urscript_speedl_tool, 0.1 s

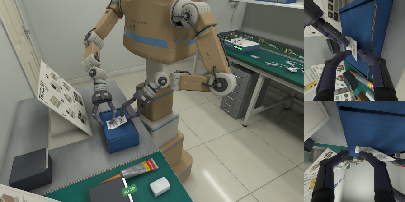R -215 543 633, 23 67 -70, 92 9 38, 24, tips 0 -21 146, 0 20 147. L -131 531 660, -71 64 -29, 59 77 24, 12, tips 0 15 146, 0 -14 146. Base. Camera 1480, -1 56 83, 100 1 0

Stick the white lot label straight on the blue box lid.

speedl(in_tool([-0.001, 0.003, -0.001, 0.00, 0.00, 0.00]), a=5) # right
rq_move(193) # right
set_thumb([0.000, 0.000, 0.000]) # right
set_index([0.000, 0.000, 0.000]) # right
speedl(in_tool([-0.003, 0.008, -0.010, 0.00, 0.00, 0.00]), a=5) # left
rq_move(231) # left
set_thumb([0.000, 0.000, 0.000]) # left
set_index([0.000, 0.000, 0.000]) # left
set_base([0.000, 0.000, 0.00])
